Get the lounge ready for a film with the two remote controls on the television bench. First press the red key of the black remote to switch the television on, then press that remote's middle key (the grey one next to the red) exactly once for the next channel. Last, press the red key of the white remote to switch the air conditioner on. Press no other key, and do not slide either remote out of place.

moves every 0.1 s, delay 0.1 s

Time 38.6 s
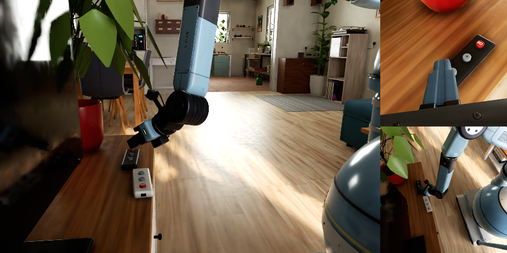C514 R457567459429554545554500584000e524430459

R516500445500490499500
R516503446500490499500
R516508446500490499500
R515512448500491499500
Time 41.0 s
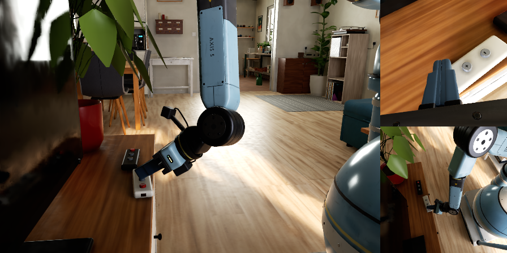C514 R469570420421555526531500595004e523434438

R507465497500500500540
R509462496500500500540
R512463496500500500540
R514465495500500500540
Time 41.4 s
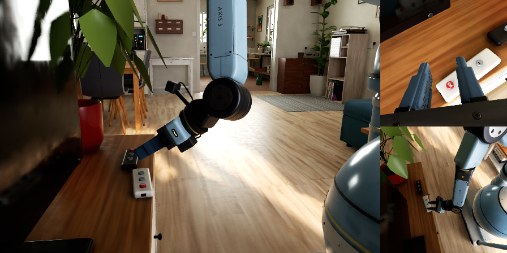C514 R472556419421555526531500595040e529420439

R516467495500500500540
R514473495500500500540
R511481496
R506490498
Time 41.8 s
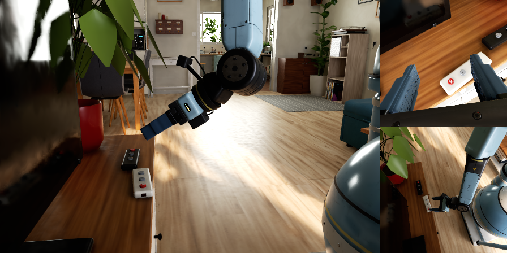C514 R478543417421555526531500595076e536407439

hold
hold
hold
hold
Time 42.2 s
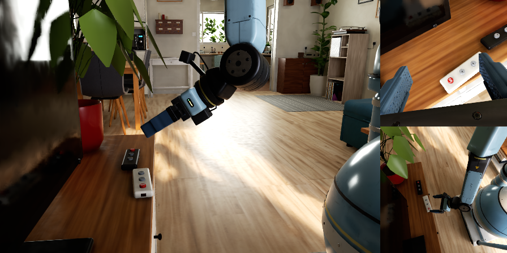C514 R480542417421555526531500595093e538405438

hold
R500498499
hold
hold
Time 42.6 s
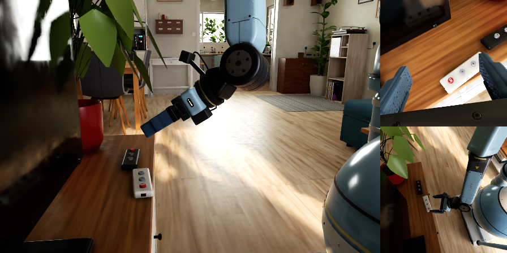C514 R479542416421555526531500595093e538405438

hold
hold
hold
hold
